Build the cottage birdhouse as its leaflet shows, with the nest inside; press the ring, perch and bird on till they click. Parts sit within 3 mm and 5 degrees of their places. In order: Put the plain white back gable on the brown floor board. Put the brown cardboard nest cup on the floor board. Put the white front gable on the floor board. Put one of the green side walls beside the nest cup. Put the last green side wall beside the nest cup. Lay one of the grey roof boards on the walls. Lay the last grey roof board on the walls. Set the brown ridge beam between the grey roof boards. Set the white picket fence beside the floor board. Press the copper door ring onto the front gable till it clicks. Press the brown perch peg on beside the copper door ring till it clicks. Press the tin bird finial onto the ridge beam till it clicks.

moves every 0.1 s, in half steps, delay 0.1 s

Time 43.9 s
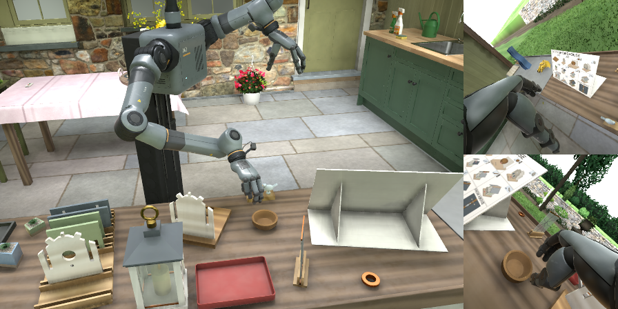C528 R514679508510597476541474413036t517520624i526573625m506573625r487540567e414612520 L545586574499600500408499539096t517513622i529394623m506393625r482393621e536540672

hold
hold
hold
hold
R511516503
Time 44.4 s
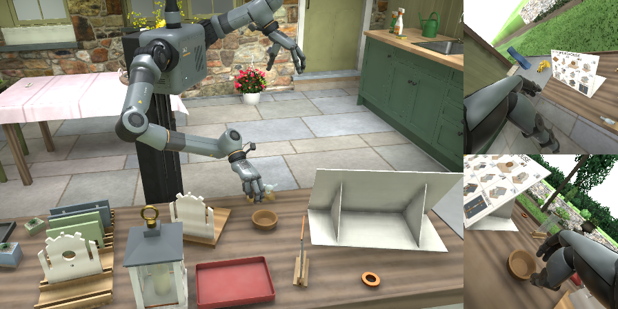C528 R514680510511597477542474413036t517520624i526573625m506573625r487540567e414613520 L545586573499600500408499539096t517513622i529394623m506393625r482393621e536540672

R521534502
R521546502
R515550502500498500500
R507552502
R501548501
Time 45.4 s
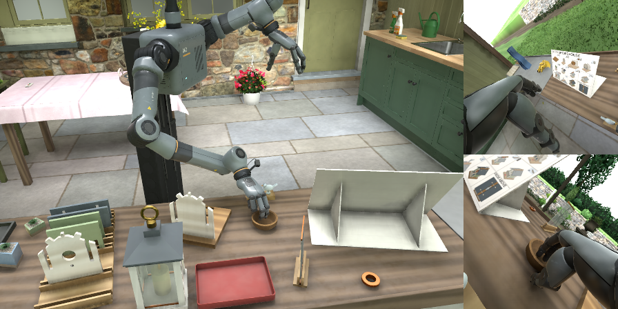C528 R519698510511597477543474413036t517521624i526573625m506573625r487540567e421622526 L545586574499600500408499539096t517513622i529394623m506393625r482393621e536540672

Rt500503500i500497500m500497500
Rt500505500i500495500m500495500
Rt500505500m500495500
Rt500505500i500495500m500495500
Rt500504500i500495500m500495500
Rt500504500i500495500m500495500
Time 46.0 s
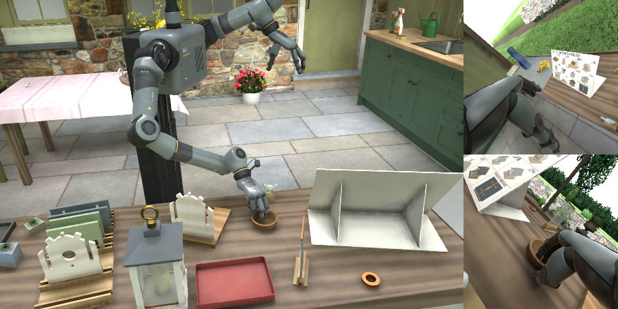C528 R519699510511597477543474413023t517527624i525567625m506567625r487540567e421622526 L545586573499600500408499539096t517513622i529394623m506393625r482393621e536541672

Rt500504500i500495500m500495500
Rt500504500i500495500m500495500
Rt500504500i500495500m500495500
Rt500504500i499495500m500495500
Rt500505500i499494500m500494500
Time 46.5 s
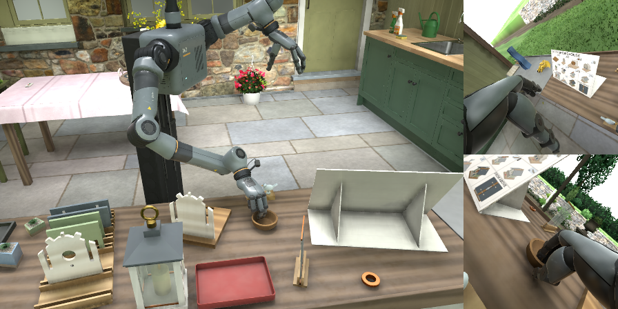C528 R519699510511597477543474413010t517532624i525559625m506559625r487540567e421622526 L545586573499600500408499539096t517513622i529394623m506393625r482393621e536541672

Rt500501500i500497500m500499500
Rt501508497i500496498m500496497r500500499
Rt502516495i500494497m500493496r500500497
R500498500t502521492i499491496m500491495
R500482500r500500497
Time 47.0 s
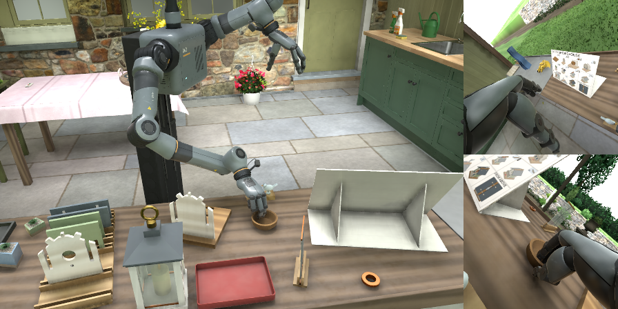C528 R519699510511597477543474413007t517534624i524557625m506557625r487540565e421622526 L545586573499600500408499539096t517513622i529394623m506393625r482393621e536541672

R499462499i499490496m500490495r500500497
R497442500r500500497
R494426503499502499500r500500497
R484410506500504500500e477462475
R470398509500506500500r500501497e470454473
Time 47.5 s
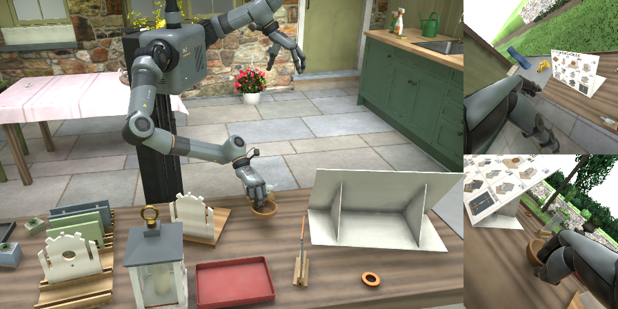C528 R517684511512597477542474413006t517535623i524556624m506557624r487540560e418618523 L545586573499600500408499539096t517513622i529394623m506393625r482393621e536541672

R440418514500510500500e451458482
R409450519500516500500e435462492
R390492517500518500500r500501499e431468501
R388528511500518500500e432474508
R388548502500518503500e437476511
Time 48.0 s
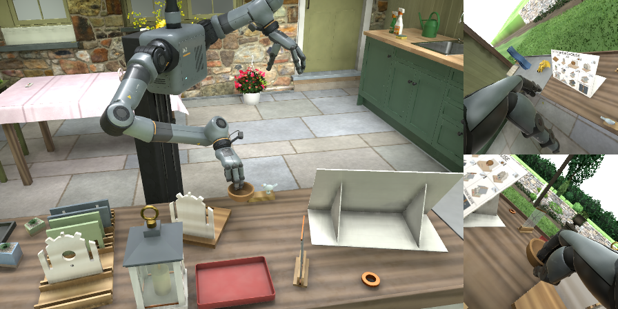C528 R496671514509597476531474409006t517535623i524556624m506557624r487542557e403607519 L545586574499600500408499539096t517513622i529394623m506393625r482393621e536541672

R391556497500516503500e444476513
R398556493500514500500e450476513
R408552492500514500500e460480512
R428542493500512500500
R449530495
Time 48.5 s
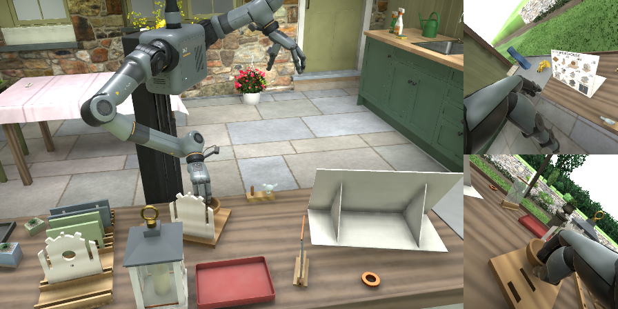C528 R469685512505597475518475405006t517535623i524556624m506557624r487542557e389600522 L545586573499600500408499539096t517513622i529394623m506393625r482393621e536541672

R473516497500504503500
hold
R503500500500500500500
hold
hold
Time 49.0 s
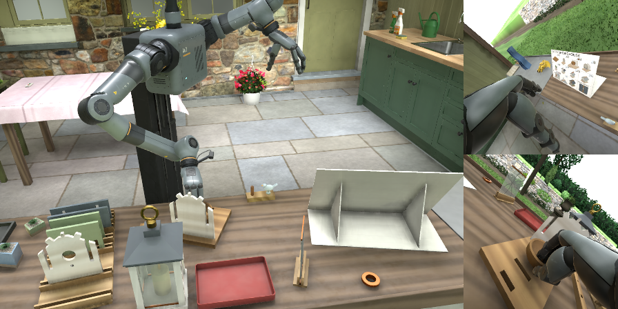C528 R464688512504597475516475405006t517535623i524556624m506557624r487542557e386600523 L546586573499600500408499539096t517513622i529394623m506393625r482393621e536540672

hold
R499508490499500499500
R501516480
R501518483499500499500
R500518489499500499500
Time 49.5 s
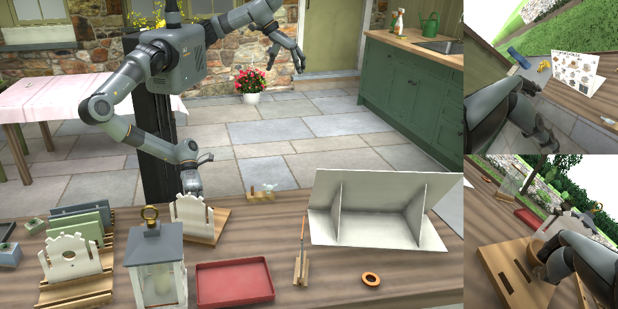C528 R464690509505596474516474405006t517535623i524556624m506557624r487542557e386600524 L545586573499600500408499539096t517513622i529394623m506393625r482393621e536540672

R500518494
R500514500
R499508501
hold
hold
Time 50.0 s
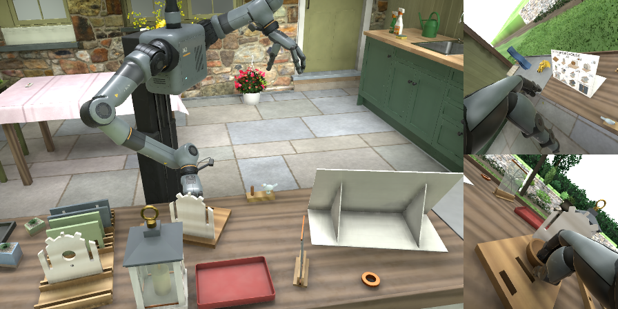C528 R464694508505596474516473405006t517535623i524556624m506557624r487542557e387603525 L545586573499600500408499539096t517513622i529394623m506393625r482393621e536540672

Rt502514496i499493498m500493497r500501499
Rt501505499i500497499m500497499r500501500
Rt500499500i500501500m500501500r500499500
Rt500499500r500499501
Rt500499500i500502500m500502500
Rt500498500i500502500m500502500
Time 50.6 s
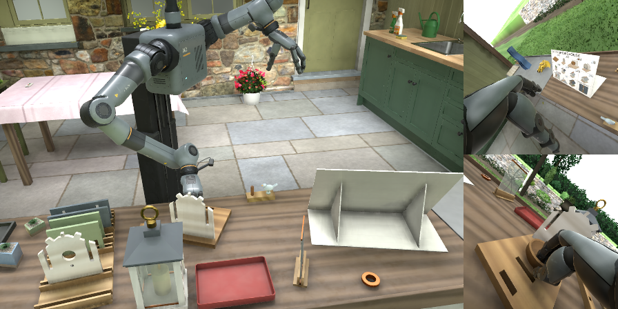C528 R464694508505596474516473405010t517532624i524558625m506559625r487542557e387603525 L545586573499600500408499539096t517513622i529394623m506393625r482393621e536540672

Rt500495500i501507500m500507500r500500501
Rt500495500i501507500r500499505
Rt500497500r500499505
Rr500499506
R500496500r500500504
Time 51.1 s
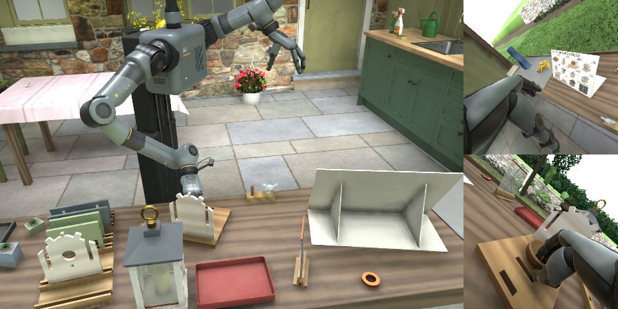C528 R464694508505596474516473405022t516527624i525566625m506566625r487541562e387603525 L545586573499600500408499539096t517513622i529394623m506393625r482393621e536540672

R500482500r500500503
R500462500r500500502e499470487
R500440500e497452481
R504424499t500498500i500503500m500502500e498442480
R522412488501502513500t500494500i501506500m500506500e514444474
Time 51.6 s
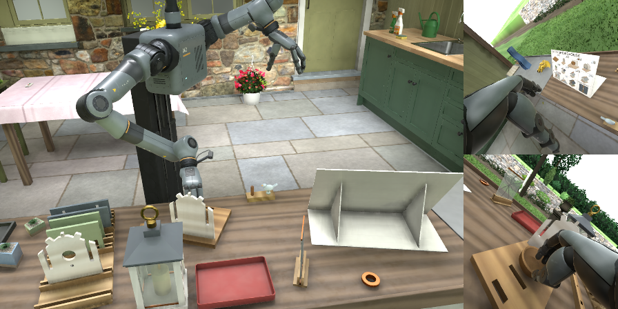C528 R464684508506596474516473405023t516527624i525566625m506566625r487540566e386596522 L545586573499600500408499539096t517513622i529394623m506393625r482393621e536541672

R544402474503504524500
R555398460509506530500
R553396448514508530500
R535392441522506526500
R513396437526504520500e519394488 Le500500500
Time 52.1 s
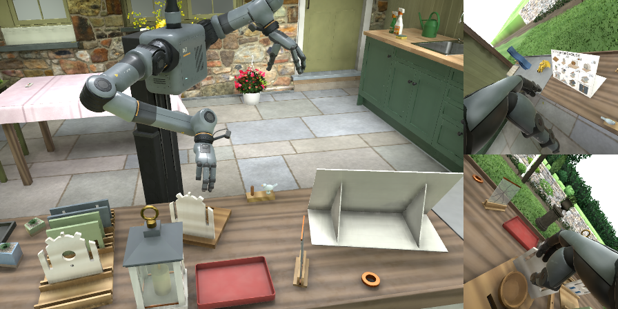C528 R475657499483597482517485403034t516521624i526572625m506572625r487540567e394584515 L546586573499600500408499539096t517513622i529394623m506393625r482393621e536540672

R494420449521502511500e504396502
R483450464514500503500e484448512
R477464469511500500500e461514517
R476466465511500500500e454554518
R462466453513500499500e444568527
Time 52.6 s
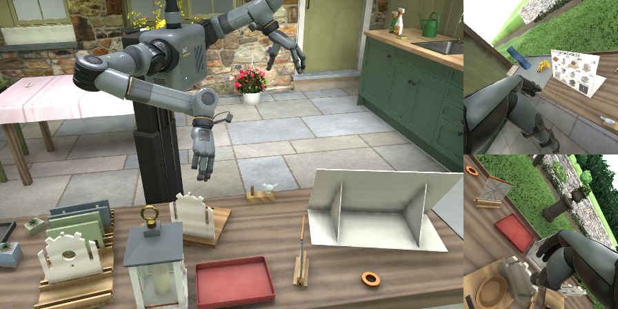C528 R472640487476597498517503401034t516521624i526572625m506572625r487540567e392568516 L545586574499600500408499539096t517513622i529394623m506393625r482393621e536541672

R438462438513498496500e436566540
R411462427510498493500e430554551
R398468425509498492500e435544554
R398474428506496492500e448536550
R398480431503496492500e460528545
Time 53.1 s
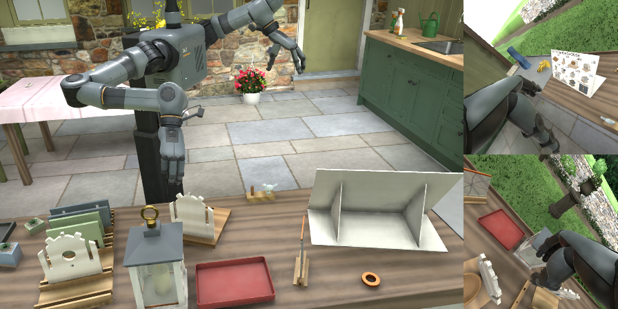C528 R452630469482598509519512403034t516521624i526572625m506572625r487540567e375584527 L545586573499600500408499539096t517513622i529394623m506393625r482393621e536541672

R395488430500496492500e463520542
R394492432499496490500e469518540
R392494436498496491500e476514533
R391498440496498493500
R388504446495498491500
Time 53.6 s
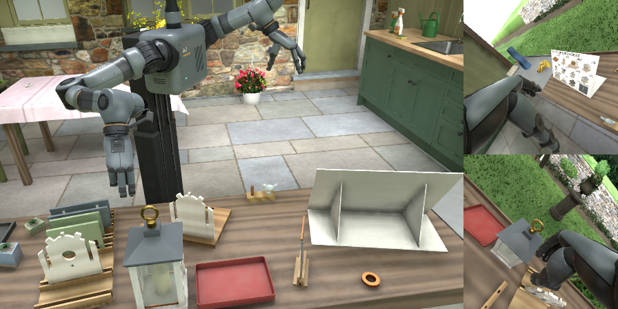C528 R423628450491599508524510404034t516521624i526572625m506572625r487540567e365590538 L545586573499600500408499539096t517513622i529394623m506393625r482393621e536540672

R386510450495498491500
R384520457493498493500
R387532468492498494500
R396544481493498495500
R412552496494498497500e490516528
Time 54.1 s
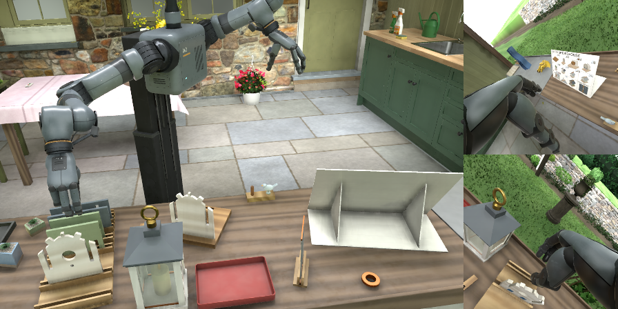C528 R392633437498600503527503404034t516521624i526572625m506572625r487540567e362595544 L545586573499600500408499539096t517513622i529394623m506393625r482393621e536540672

R433548507494500497500e490514525
R458536511
R480520508
R494508503
hold
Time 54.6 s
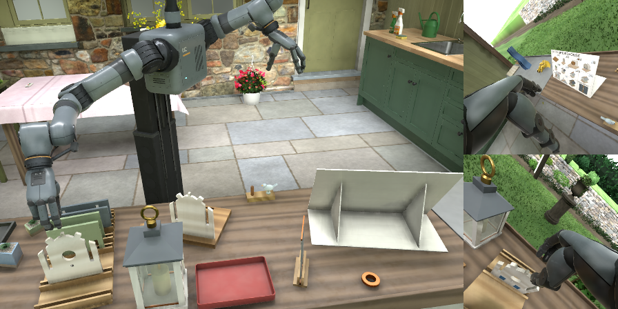C528 R379643438500600500527500404034t516521624i526572625m506572625r487540567e360598550 L545586573499600500408499539096t517513622i529394623m506393625r482393621e536540672

hold
hold
hold
R501520501
R503542503
R503554503
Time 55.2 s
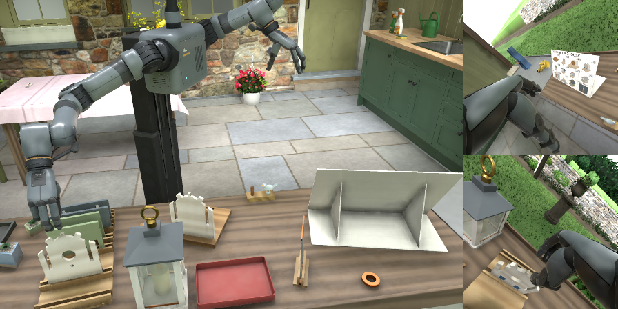C528 R379644438500600500527500404034t516521624i526572625m506572625r487540567e360599550 L545586574499600500408499539096t517513622i529394623m506393625r482393621e536540672

R501554501500498500500
R501554501
R500552503500500500500
R500542500
R500530500
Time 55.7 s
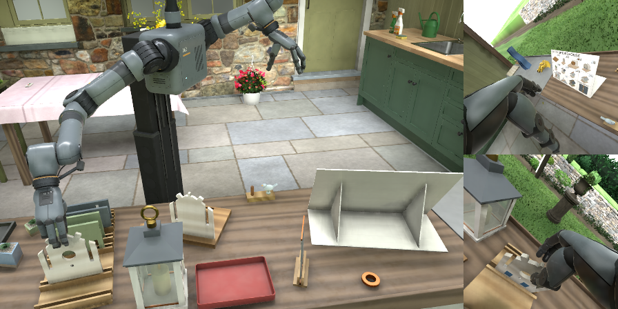C528 R380659439500600500528500404034t516521624i526572625m506572625r487540567e363605550 L545586573499600500408499539096t517513622i529394623m506393625r482393621e536540672

R500514500
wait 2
R501500501
hold
R500500500t500506500i500495500m500494500
hold
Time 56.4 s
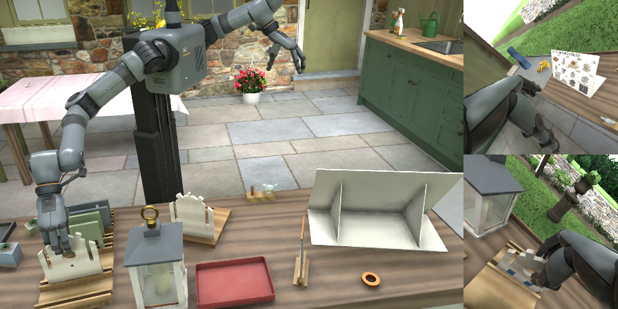C528 R380663439500600500528500404034t516521624i526572625m506572625r487540567e364606550 L545586573499600500408499539096t517513622i529394623m506393625r482393621e536540672

Rt500506500i499495500m500494500
Rt500505500i499494500m500494500
Rt500504500i499495500m500494500
Rt500504500i499494500m500494500
Rt500505500i499494500m500494500
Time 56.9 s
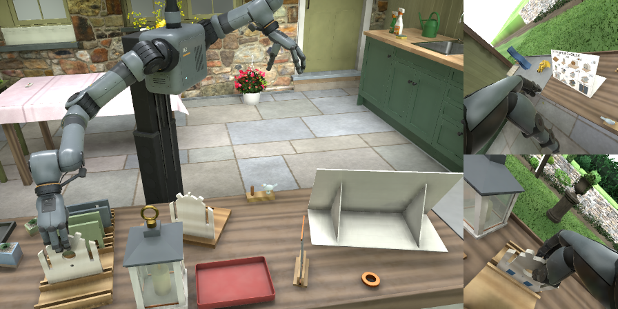C528 R380663439500600500528500404017t516530624i525563625m506562625r487540567e364606550 L545586573499600500408499539096t517513622i529394623m506393625r482393621e536540672

Rt500505500i499494500m500494500
Rt500505500i499494500m500494500
Rt501500500i499494500m500498499
Rt501507498i500496499m500496498
Rt502521493i499491496m500491495r500500498
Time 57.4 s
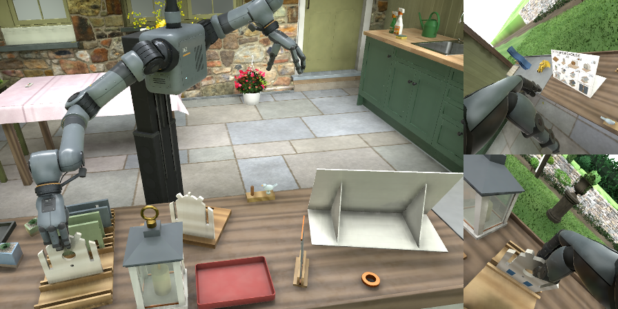C528 R380663439500600500528500404006t516533624i524556625m506556626r487540567e364606550 L545586573499600500408499539096t517513622i529394623m506393625r482393621e536540672

Rt504532486i499487493m500486492r500500497
Rt505534484i499484492m500485491
R500490500i499483492m500483491r500500497
R500474500r500500497
R500460500r500500497
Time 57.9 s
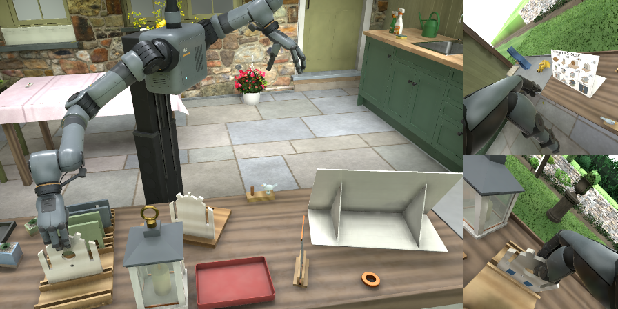C528 R380663438500600500528500404003t516536623i524555625m506555625r487540563e364606550 L545586573499600500408499539096t517513622i529394623m506393625r482393621e536540672

R500452503r500500497
R500438500
R503420497r500501497
R503408497
R501404499e496482490
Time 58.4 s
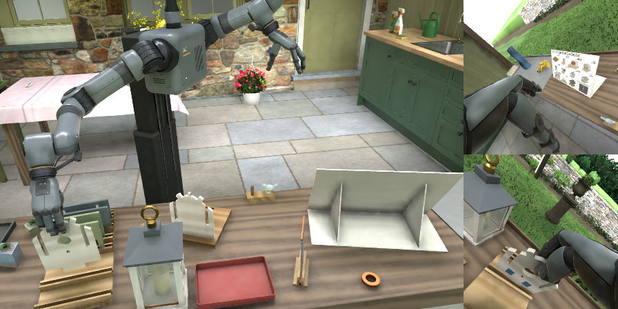C528 R380648438500600500528500404003t516536623i524555625m506555625r487541559e361601550 L545586573499600500408499539096t517513622i529394623m506393625r482393621e536540672

R499418501r500501499e500492492
R498438504
R498462504
hold
hold
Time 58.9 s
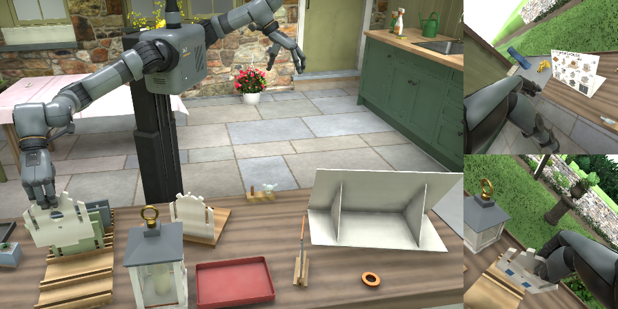C528 R380629439500600500528500404003t516536623i524555625m506555625r487542557e360597548 L545586573499600500408499539096t517513622i529394623m506393625r482393621e536540672

R500500500
hold
B500500497
B500500488
B500500474
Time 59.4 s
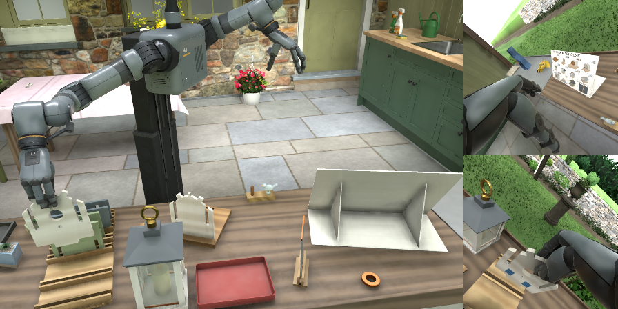C528 R379628439500600500527500404003t516536623i524555625m506555625r486542557e360597548 L545586573499600500408499539096t517513622i529394623m506393625r482393621e536540672

R496500501 B500500460
L494500497 B500500448
R493502501 B500500439
B500500432
L500498500 B500500428
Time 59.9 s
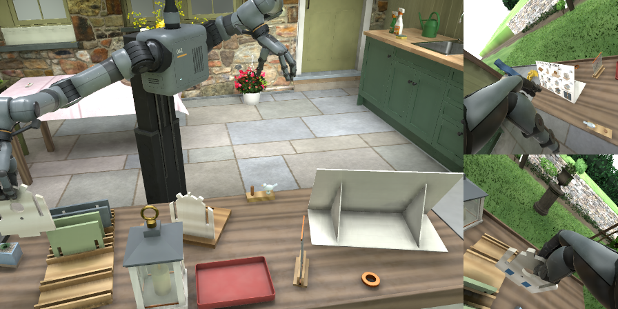C528 R344629451500600500510500400003t516536623i524555625m506555625r486542557e347597560 L531586553499600500416499555096t517513622i529394623m506393625r482393621e540541655

R499498501 B500500426
R499498501500502500500 B500500425
B500500427
R501498501 B500500431
B500500439
